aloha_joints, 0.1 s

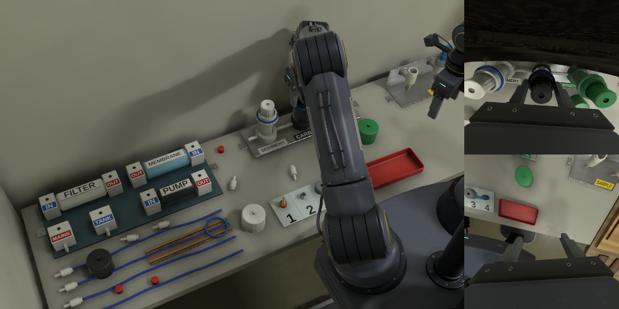R joints -49 2 -41 127 -22 56 1, 311 -213 224, -1 0 -100, 34 -94 0, 80. L joints -23 57 -5 74 -18 57 31, 550 30 115, 0 0 -100, 1 -100 0, 52. Torso joints 569. Base. Camera -337 638 1281, 55 -24 -80, -41 -91 0
[-0.393, 0.998, -0.086, 1.296, -0.313, 0.987, 0.542, 0.48, -0.863, 0.042, -0.722, 2.217, -0.384, 0.984, 0.024, 0.72, 0.569, 0.000, 0.000, 0.000]

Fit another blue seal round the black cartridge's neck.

[-0.406, 0.953, -0.083, 1.290, -0.306, 1.041, 0.537, 0.17, -0.865, 0.039, -0.721, 2.218, -0.386, 0.987, 0.027, 0.72, 0.569, 0.000, 0.000, 0.000]
